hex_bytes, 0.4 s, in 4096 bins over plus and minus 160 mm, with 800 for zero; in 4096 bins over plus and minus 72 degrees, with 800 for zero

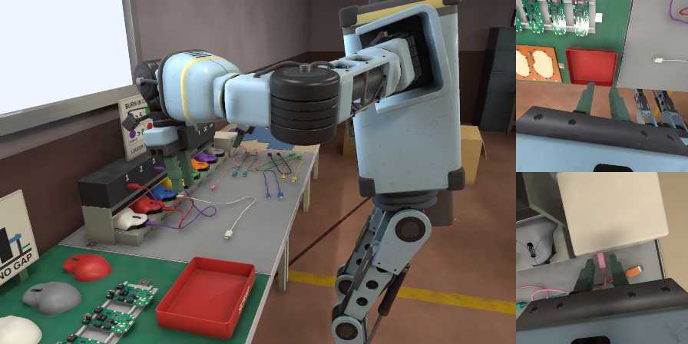R -103 469 1636, -40 91 11, 26 0 97, 28. L -156 279 695, 13 99 -6, 41 0 91, 28. Base. Camera 526, 0 35 94, 100 1 0

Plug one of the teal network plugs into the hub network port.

7DE70667286D80F734BF7800800800800800800BF8800800800
